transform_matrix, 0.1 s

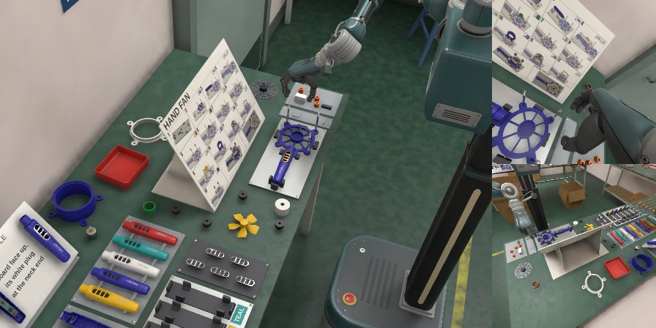R 452 -110 877, 0 4 -100, 100 -4 0, 55, tips 15 11 124, 23 80 125, 6 81 125, -10 40 66, -22 40 59. Base. Camera 195 1232 1963, 20 -67 -72, -94 -34 5
matrix: 0.040 0.999 0.001 0.452 0.998 -0.040 0.038 -0.110 0.038 -0.001 -0.999 0.877; gripper: 0.055; thumb: 0.015 0.011 0.124; index: 0.023 0.080 0.125; middle: 0.006 0.081 0.125; ring: -0.010 0.040 0.066; little: -0.022 0.040 0.059
base: 0.000 0.000 0.000

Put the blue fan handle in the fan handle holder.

matrix: 0.023 1.000 -0.001 0.444 0.999 -0.023 0.026 -0.054 0.026 -0.002 -1.000 0.887; gripper: 0.047; thumb: 0.015 0.017 0.124; index: 0.023 0.074 0.125; middle: 0.006 0.076 0.124; little: -0.021 0.040 0.058
